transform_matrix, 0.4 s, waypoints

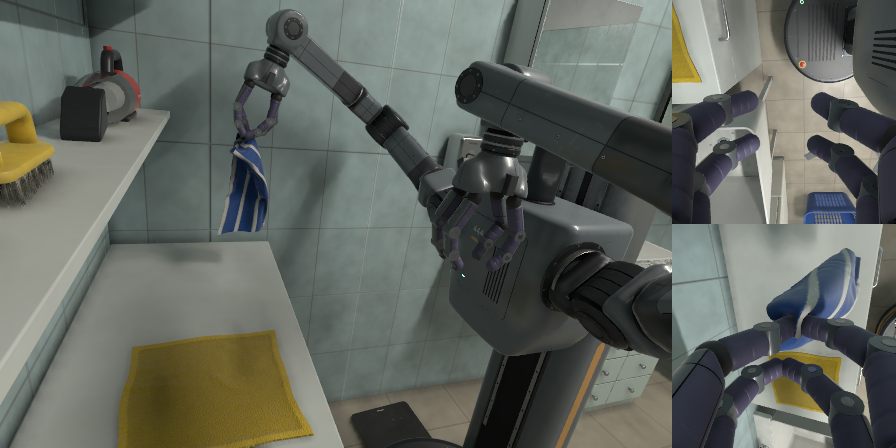R 584 -441 1295, 34 0 -94, -94 3 -34, 0, tips 22 3 173, 22 22 174, -22 4 177, -22 -8 177. L 259 90 1188, 4 0 -100, -100 8 -4, 46, tips 22 32 176, 22 -32 176, -22 -32 176, -22 33 176. Camera 690 588 1445, -32 -88 -35, -95 30 11
right matrix: -0.029 -0.938 0.344 0.584 -1.000 0.030 -0.002 -0.441 -0.009 -0.344 -0.939 1.295; gripper: 0.000; thumb: 0.022 0.003 0.173; index: 0.022 0.022 0.174; middle: -0.022 0.004 0.177; ring: -0.022 -0.008 0.177
left matrix: -0.079 -0.996 0.042 0.259 -0.997 0.079 -0.001 0.090 -0.003 -0.042 -0.999 1.188; gripper: 0.046; thumb: 0.022 0.032 0.176; index: 0.022 -0.032 0.176; middle: -0.022 -0.032 0.176; ring: -0.022 0.033 0.176

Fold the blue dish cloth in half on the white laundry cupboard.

right matrix: 0.249 -0.907 0.341 0.579 -0.964 -0.265 0.001 -0.441 0.089 -0.329 -0.940 1.293; thumb: 0.022 0.022 0.162; index: 0.022 -0.008 0.161; middle: -0.022 -0.033 0.153; ring: -0.022 0.029 0.154
left matrix: -0.079 -0.996 0.042 0.260 -0.997 0.079 0.000 0.090 -0.003 -0.042 -0.999 1.188; gripper: 0.047; thumb: 0.022 0.033 0.176; middle: -0.022 -0.033 0.176; ring: -0.022 0.033 0.177
